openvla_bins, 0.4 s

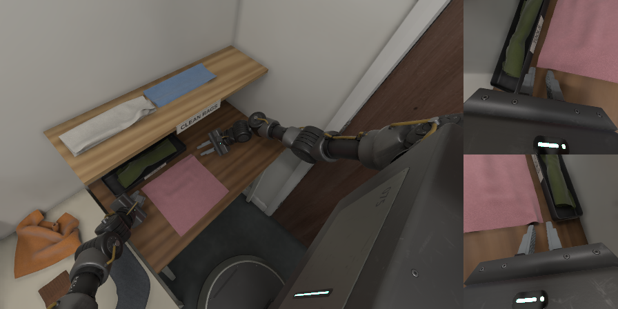R -135 -20 989, -85 37 37, -45 -88 -17, 23. L -351 161 831, -5 -30 95, 59 76 27, 23. Camera 868, 13 -56 -82

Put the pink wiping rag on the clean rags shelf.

139 130 119 122 142 122 60 135 132 117 115 131 119 60
